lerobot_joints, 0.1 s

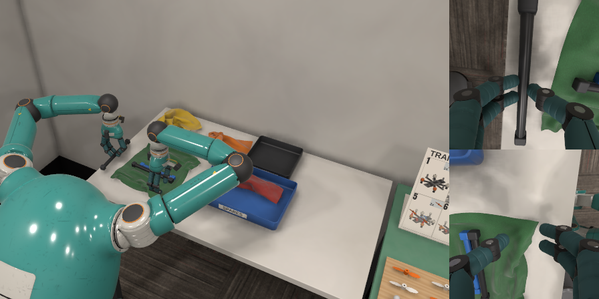R joints 131 71 -76 129 110 -88 -92, 385 -125 79, -1 0 -100, -100 1 1, 36, tips 0 -27 145, 12 27 147, -12 26 147. L joints 110 65 -60 110 -85 99 -16, 491 152 40, 0 0 -100, 5 -100 0, 8, tips 0 12 145, 12 -14 146, -12 -14 146. Torso joints 313. Base. Camera -546 -745 1163, 71 29 -64, 42 -91 5
{"right_j1.pos": 131.0, "right_j2.pos": 70.6, "right_j3.pos": -76.5, "right_j4.pos": 129.0, "right_j5.pos": 110.0, "right_j6.pos": -88.3, "right_j7.pos": -92.1, "right_grip.pos": 29, "right_thumb_x.pos": 0.0, "right_thumb_y.pos": -27.2, "right_thumb_z.pos": 145.5, "right_index_x.pos": 11.5, "right_index_y.pos": 26.6, "right_index_z.pos": 146.8, "right_middle_x.pos": -11.5, "right_middle_y.pos": 26.2, "right_middle_z.pos": 146.5, "left_j1.pos": 109.6, "left_j2.pos": 65.1, "left_j3.pos": -60.3, "left_j4.pos": 110.3, "left_j5.pos": -84.9, "left_j6.pos": 98.7, "left_j7.pos": -16.4, "left_grip.pos": 6, "left_thumb_x.pos": 0.0, "left_thumb_y.pos": 11.5, "left_thumb_z.pos": 145.0, "left_index_x.pos": 11.5, "left_index_y.pos": -13.5, "left_index_z.pos": 146.1, "left_middle_x.pos": -11.5, "left_middle_y.pos": -13.5, "left_middle_z.pos": 146.2, "t1.pos": 313.1, "forward.pos": 0.0, "left.pos": 0.0, "turn_left.pos": 0.0}

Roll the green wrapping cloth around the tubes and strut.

{"right_j1.pos": 131.0, "right_j2.pos": 70.6, "right_j3.pos": -76.5, "right_j4.pos": 129.0, "right_j5.pos": 110.0, "right_j6.pos": -88.3, "right_j7.pos": -92.1, "right_grip.pos": 29, "right_thumb_x.pos": 0.0, "right_thumb_y.pos": -27.6, "right_thumb_z.pos": 145.2, "right_index_x.pos": 11.5, "right_index_y.pos": 26.3, "right_index_z.pos": 146.7, "right_middle_x.pos": -11.5, "right_middle_y.pos": 26.0, "right_middle_z.pos": 146.6, "left_j1.pos": 110.5, "left_j2.pos": 64.4, "left_j3.pos": -60.2, "left_j4.pos": 110.1, "left_j5.pos": -84.4, "left_j6.pos": 99.3, "left_j7.pos": -10.2, "left_grip.pos": 0, "left_thumb_x.pos": 0.0, "left_thumb_y.pos": -2.9, "left_thumb_z.pos": 138.0, "left_index_x.pos": 11.5, "left_index_y.pos": -2.6, "left_index_z.pos": 141.5, "left_middle_x.pos": -11.5, "left_middle_y.pos": -1.6, "left_middle_z.pos": 141.4, "t1.pos": 313.1, "forward.pos": 0.0, "left.pos": -0.1, "turn_left.pos": 0.0}
